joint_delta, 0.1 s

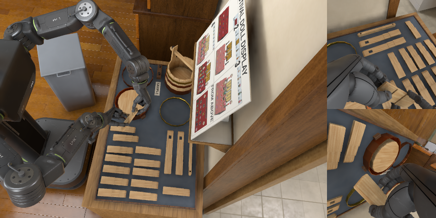R joints 111 38 -122 121 39 -31 -25, 535 -43 168, 91 5 -42, -26 84 -47, 27, tips 13 21 104, 20 60 106, 5 60 105, -9 36 47, -18 35 42. L joints 110 20 -115 73 127 -55 58, 575 -8 211, -47 -51 -71, -85 4 53, 4, tips 13 -30 105, 20 -46 106, 6 -46 106, -8 -34 56, -18 -33 50. Torso joints 620. Base. Camera 669 -495 1183, 2 46 -89, 99 8 6

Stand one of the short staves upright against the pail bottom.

R500500500500500500500485t500504500i500498499m500498500r500500500l501499501 L500500500500500500500496t500491496i499503497m499503497r500500498l500500498 B500500500
